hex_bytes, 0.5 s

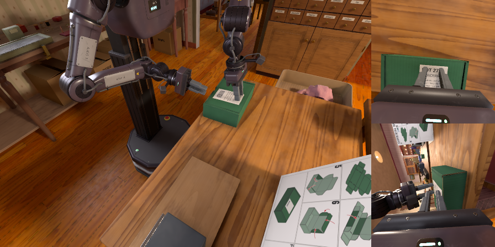R 56 458 637, 89 21 -40, -19 98 11, 13. L 202 474 615, 22 97 -12, -49 0 -87, 30. Base. Camera 1324, -3 72 70, 100 4 0

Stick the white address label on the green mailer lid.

90B7EC767800800800E1766180080B800800800BB2800800800
